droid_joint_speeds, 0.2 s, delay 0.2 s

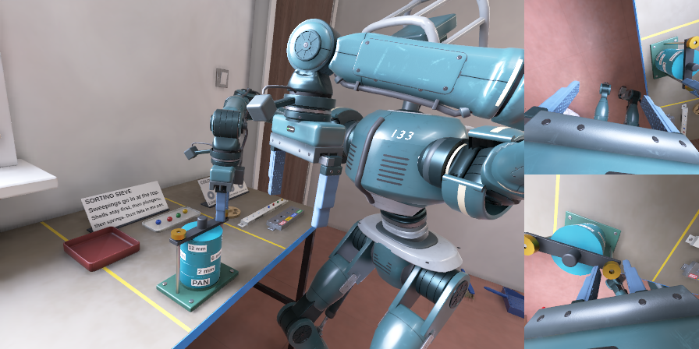R joints 105 29 -103 94 -77 84 91, 473 -107 160, -1 -1 -100, -48 -88 1, 40. L joints 116 36 -95 94 -68 98 -121, 457 150 291, 0 0 -100, 0 -100 0, 110. Torso joints 309. Base. Camera 690 461 439, -46 -84 -28, -88 46 10

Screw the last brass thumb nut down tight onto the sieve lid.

[-0.11, 0.01, 0.15, -0.02, -0.09, 0.12, -2.05, 0.64, 0.00, 0.00, 0.00, 0.00, 0.00, 0.00, 0.00, 0.00, 0.000, 0.000, 0.000, 0.00]
